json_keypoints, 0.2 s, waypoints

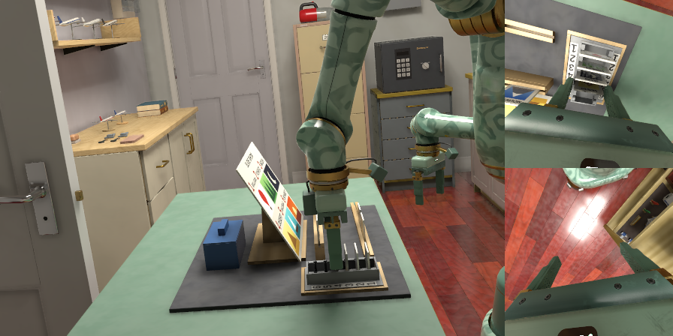R 383 -148 769, 0 0 -100, 0 100 0, 110. L 156 592 896, 0 0 -100, -64 77 0, 57. Base. Camera -423 1314 1271, 71 -67 -22, -70 -70 -11
{"right": {"points": [383.5, -148.3, 889.2, 383.5, -213.3, 769.2, 383.5, -83.3, 769.2]}, "left": {"points": [156.7, 591.9, 1016.1, 132.0, 621.5, 896.2, 180.8, 562.5, 896.1]}, "base": [0.0, 0.0, 0.000]}

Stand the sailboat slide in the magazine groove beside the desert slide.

{"left": {"points": [156.6, 591.3, 1022.2, 131.9, 620.7, 902.3, 180.7, 561.7, 902.2]}}
